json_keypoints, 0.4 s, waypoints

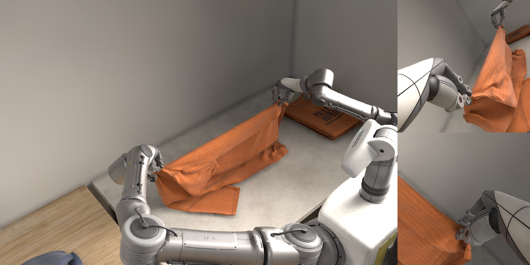R 711 -337 251, 38 11 -92, 88 26 39, 0, tips 17 40 135, 25 55 136, 8 57 136, -11 52 131. L 702 279 252, 23 -34 -91, -52 75 -40, 0, tips 17 -44 135, 26 -55 136, 7 -52 135, -11 -51 131. Base. Camera -292 746 1195, 67 -44 -60, -60 -80 -8
{"right": {"points": [665.5, -350.8, 361.0, 702.0, -339.6, 246.8, 719.7, -334.5, 254.7], "thumb": [16.7, 40.0, 134.9], "index": [25.2, 54.6, 135.9], "middle": [8.3, 56.7, 135.9], "ring": [-11.1, 51.5, 130.9]}, "left": {"points": [675.3, 319.6, 361.9, 697.1, 286.9, 248.0, 707.6, 271.9, 256.1], "thumb": [17.3, -43.6, 134.6], "index": [26.0, -54.9, 136.0], "middle": [7.0, -51.8, 135.2], "ring": [-11.4, -51.0, 130.9]}, "base": [0.0, 0.0, 0.000]}

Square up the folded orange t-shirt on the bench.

{"right": {"points": [714.9, -350.0, 383.0, 748.8, -340.0, 267.8, 767.4, -334.7, 275.7], "thumb": [22.6, 82.3, 111.9], "index": [18.6, 30.0, 123.3], "middle": [5.8, 43.6, 128.5], "ring": [-11.1, 51.4, 130.9]}, "left": {"points": [722.3, 320.4, 381.8, 744.7, 287.7, 268.1, 755.2, 272.7, 276.2], "thumb": [23.3, -84.3, 112.6], "index": [17.6, -28.8, 122.9], "middle": [5.1, -39.5, 128.1], "ring": [-11.4, -50.9, 130.8]}, "base": [-0.5, 0.6, 0.001]}
